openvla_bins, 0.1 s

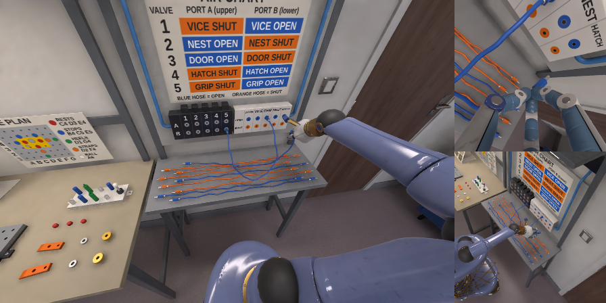R 302 -75 685, 2 3 100, 87 -50 -1, 1, tips 0 -6 147, 7 5 147, -7 7 148. Base. Head -10 41. Camera 617, 0 -75 -66

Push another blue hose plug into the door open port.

114 121 119 128 123 124 2 128 128 128 128 128 128 128 128 128 128 128 128 128 128
